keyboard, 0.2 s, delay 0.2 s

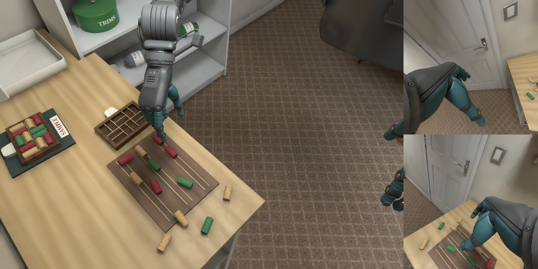R -75 531 406, 22 96 -15, -42 -5 -91, 48, tips 15 3 126, 15 87 126, 6 44 74, -10 40 66. L 274 363 202, -12 99 1, 35 3 94, 96, tips 15 12 123, 21 -106 124, 4 -106 125, -13 -107 122. Base. Camera 817, 0 82 58, 100 1 0

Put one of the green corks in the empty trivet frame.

R> d5 f34 s27 k1 l4 z3 thumb 0 1 0
